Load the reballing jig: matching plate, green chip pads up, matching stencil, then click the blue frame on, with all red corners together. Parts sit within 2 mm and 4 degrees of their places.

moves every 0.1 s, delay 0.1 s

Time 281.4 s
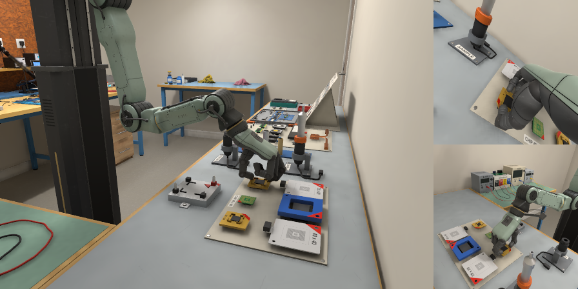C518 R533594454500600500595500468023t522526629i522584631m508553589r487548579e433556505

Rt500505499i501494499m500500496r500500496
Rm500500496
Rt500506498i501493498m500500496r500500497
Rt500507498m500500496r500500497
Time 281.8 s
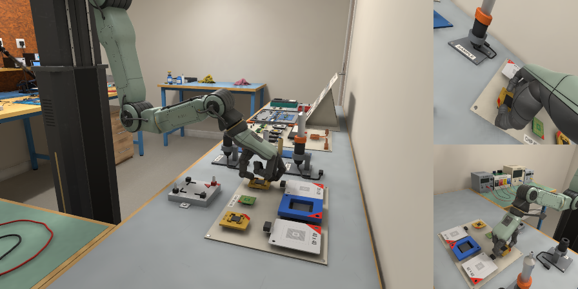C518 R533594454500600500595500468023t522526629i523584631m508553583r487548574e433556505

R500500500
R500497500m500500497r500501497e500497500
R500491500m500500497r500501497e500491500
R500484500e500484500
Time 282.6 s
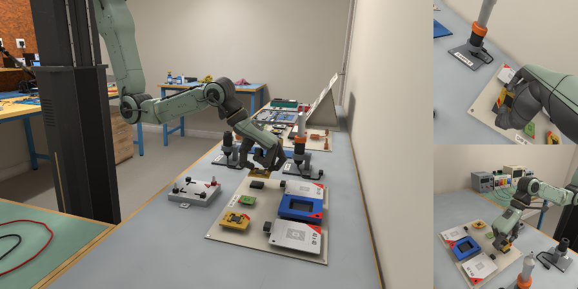C518 R533585454500600500595500468023t522526629i523584631m508554576r487550568e433548505

R500480500e500479500
R500480500e500479500
R500480500e500479500
R500479500e500479500
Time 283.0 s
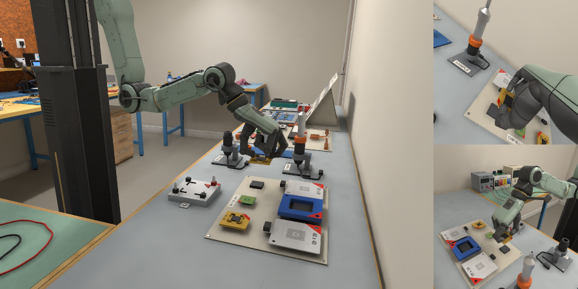C518 R533575454500600500595500468024t522526629i523584631m508554576r486552567e433538505

R500479500e500479500
R500479500e500479500
R500479500e500479500
R500479500e500479500
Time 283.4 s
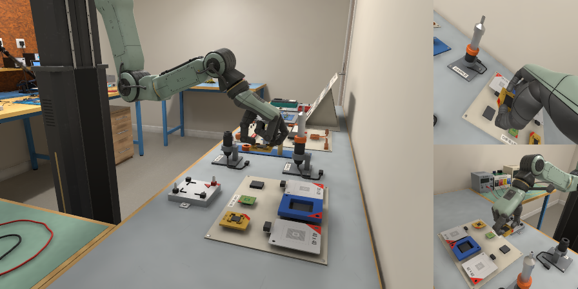C518 R533566454500600500595500468024t522526629i523584631m508554576r486552567e433529505

R500481500e500479500
R500485500e499480501
R500491501e499486501
hold
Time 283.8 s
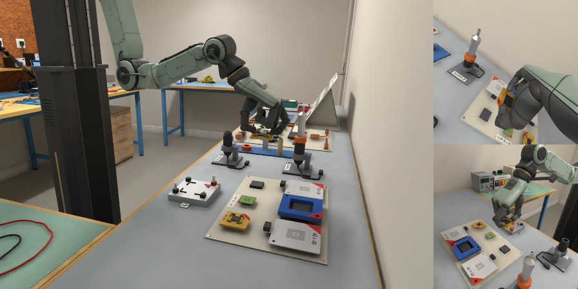C518 R533558454500600500595500468024t522526629i523584631m508554576r486552567e433520505

hold
hold
hold
R498499499500502500500
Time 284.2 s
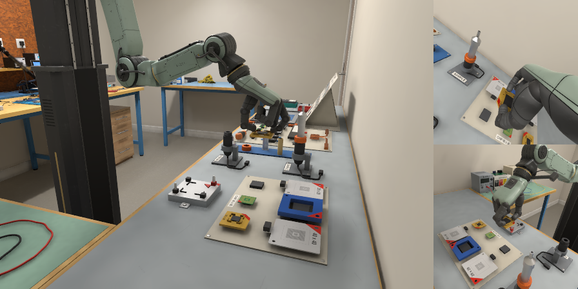C518 R533557454500600500595500468024t522526629i523584631m508554576r486552567e433518506

R496499498500505500500
R490499496500510500500
R483499494501517500500
R476499492502524500500
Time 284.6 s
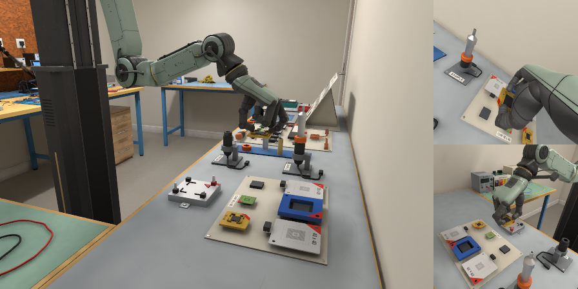C518 R531557453500600500592500460024t522526629i523584631m508554576r486552567e431519507

R472500490502529501500
R470500489501531501500
R469500488501532500500
R469504488501532500500
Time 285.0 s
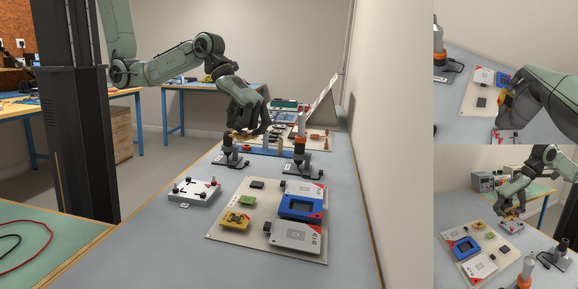C518 R519557450501600503568502427024t522526629i523584631m508554576r486552567e425520511

R469510488501532500500
R469518489501532500500
R469524489501532500500
R469529489501532499500
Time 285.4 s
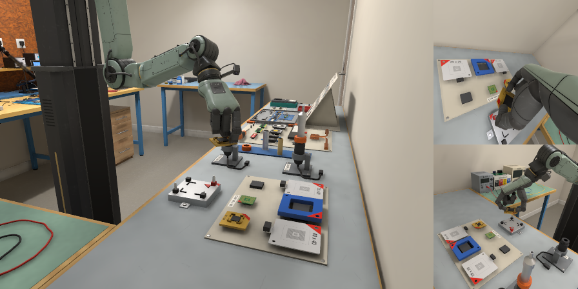C518 R506561445505600505525503403024t522526629i523584631m508554576r486552567e419521515

R470533489501531499500
R473535491501527500500
R477534492500523500500
R484531495500516500500
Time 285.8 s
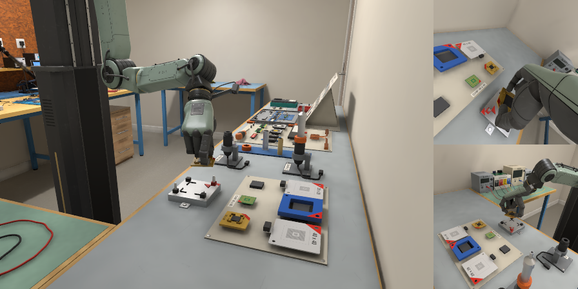C518 R493575441509600504480506402024t522526629i523584631m508554576r486552567e418521516

R492526498500508500500
R497519499500503500500
R499512500
R500506500
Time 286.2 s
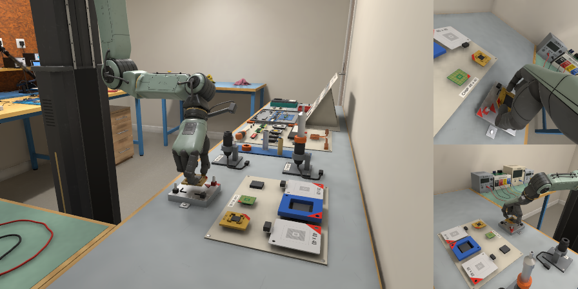C518 R488587439510599503465506406024t522526629i523584631m508554576r486552567e418521515

hold
hold
hold
R500502500
R501505500500501501500
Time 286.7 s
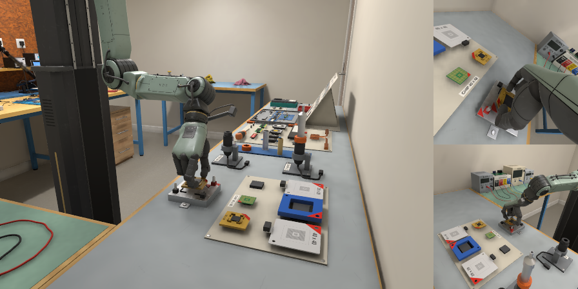C518 R488588439510599503465506406024t522526629i523584631m508554576r486552567e418521515

R501505500
R500504500500500500500
R500503500
R500502501500500501500
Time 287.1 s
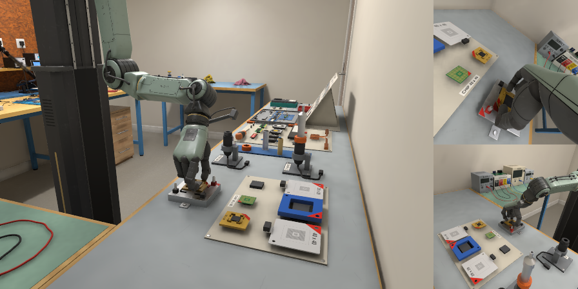C518 R489591439509600503465506407024t522526629i523584631m508554576r486552567e419521515

R499501500499500501500
R498501499499500502500
R498501500499500503500
R500501500499500503500
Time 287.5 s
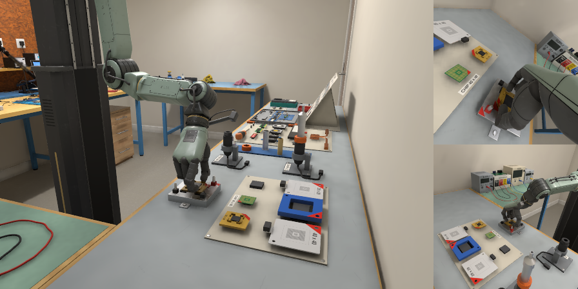C518 R488591439507600502464504407024t522526629i523584631m508554576r486552567e419521515

R500501500499500503500
R500501500499500502500
R500501500499500502500
hold
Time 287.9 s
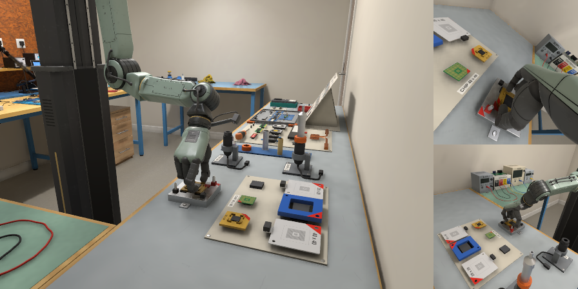C518 R488592439503600500464501407024t522526629i523584631m508554576r486552567e421521514

hold
R500500500
hold
hold
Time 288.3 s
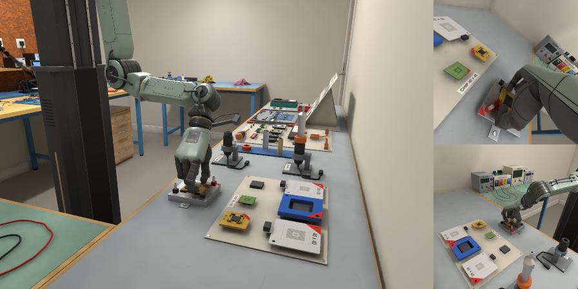C518 R488592439502600500464501407024t522526629i523584631m508554576r486552567e421521514

Rt500504498i501497499
Rt501500500i500499500
Rt500499500i500501500
R500499500
R500496500t500498500i500502500
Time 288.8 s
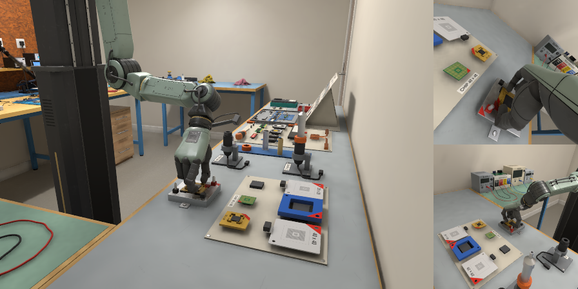C518 R488592439502600500464500407024t523526629i523584631m508554576r486552567e421521514

R500492500t500499500m500499504r500498504
R500487500t499498500i499503500m500500507r500499506
R501484500m500500507r500499506
R507485498t500499499m500500507r500499507
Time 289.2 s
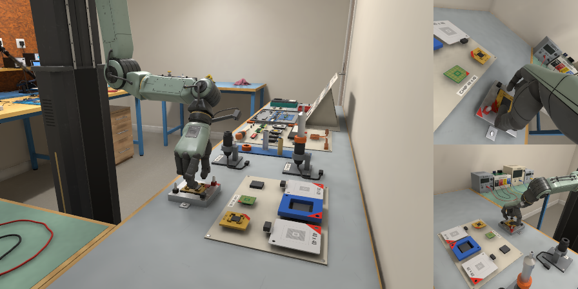C518 R488588439502600500464500407027t522524629i522587631m508553581r486550572e421521514

R514487495t500500499m500499506r501499506
R526492490500500501500m500499505r501498505
R538498486
R546502483500501501500
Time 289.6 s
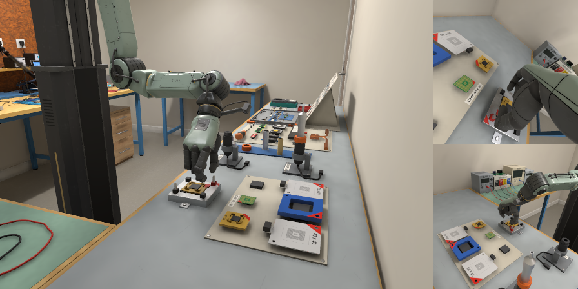C518 R496583435502600500464500407028t522524629i522588631m508552588r487549579e426520511

R548506482500501501500m500500501r500500501
R542510485
R533513488500500500500
R520512493
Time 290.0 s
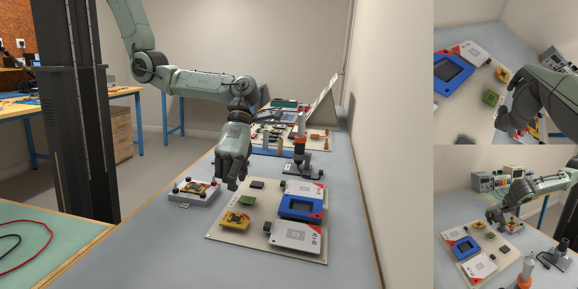C518 R515587428500600500463500407028t522524629i522588631m508552590r487548580e447514500

R509508497500500500500
R502505499
hold
hold
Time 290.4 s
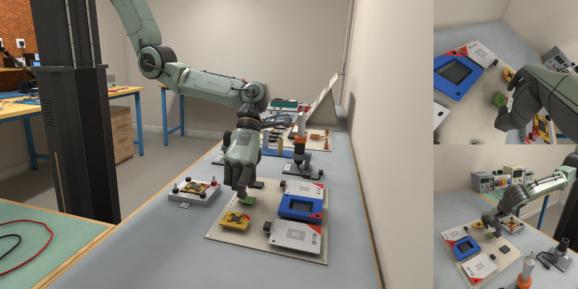C518 R519590426499600500463500407028t522524629i522588631m508552590r487548580e454511496

R500502500
R500505500
R500507500500501499500
R500508500
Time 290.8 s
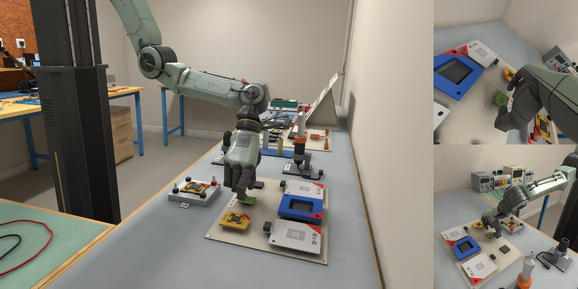C518 R519592426500600500463500407028t522524629i522588631m508552590r487548580e454510496

R500508500500500500500
R500507500
R500506500
R499504500
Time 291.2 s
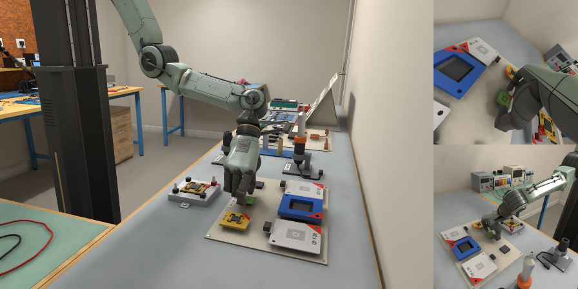C518 R519595426500600500463500407028t522524629i522588631m508552590r487548580e455510495

hold
hold
Rt500502500i500498499
Rt501505500i501494499
Ri501495500
